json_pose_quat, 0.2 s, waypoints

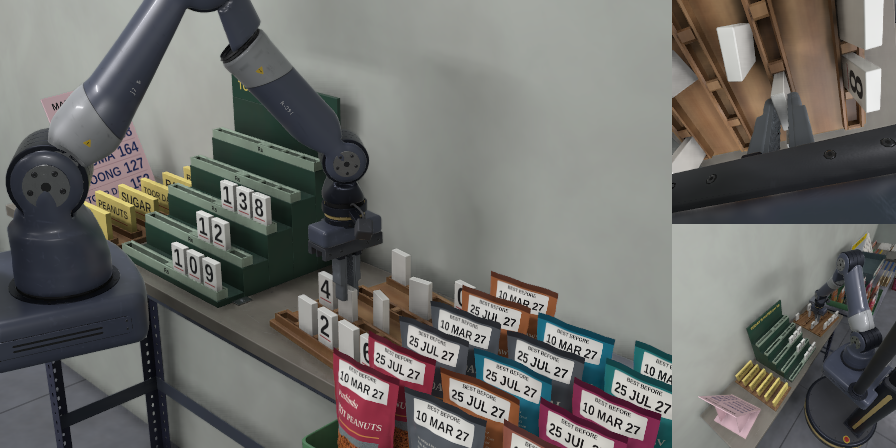R 472 -130 69, 1 0 -100, -98 -18 -1, 11. Base. Camera -165 -1448 762, 40 84 -37, 90 -43 -2
{"arm": {"position": [0.472, -0.130, 0.069], "rotation": [0.004, -0.769, 0.639, -0.004], "gripper": 0.011}, "base": [0.000, 0.000, 0.000]}

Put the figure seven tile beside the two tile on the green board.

{"arm": {"position": [0.472, -0.129, 0.083], "gripper": 0.000}}
